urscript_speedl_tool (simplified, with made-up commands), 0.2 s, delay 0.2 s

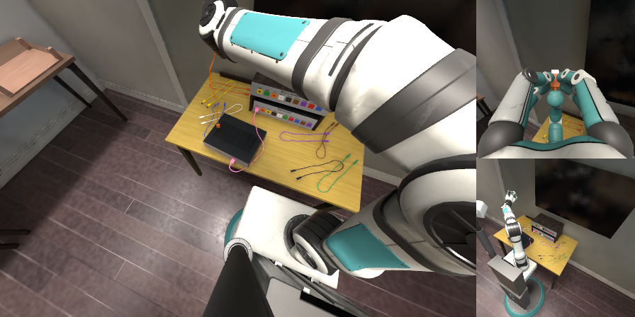R -59 154 601, -11 -9 99, 51 85 14, 19, tips 0 -17 146, 15 -5 147, 10 10 144, 12 -17 93, -15 -7 145. Base. Camera 1637, 0 91 42, 100 0 0

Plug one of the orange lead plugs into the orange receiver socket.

speedl(in_tool([-0.016, 0.023, -0.005, -0.03, 0.00, 0.00]), a=5)
rq_move(249)
set_thumb([0.000, 0.000, 0.000])
set_index([0.000, 0.000, 0.000])
set_middle([0.000, 0.000, 0.000])
set_ring([0.000, 0.000, 0.000])
set_little([0.000, 0.000, 0.000])
set_base([0.000, 0.000, 0.00])
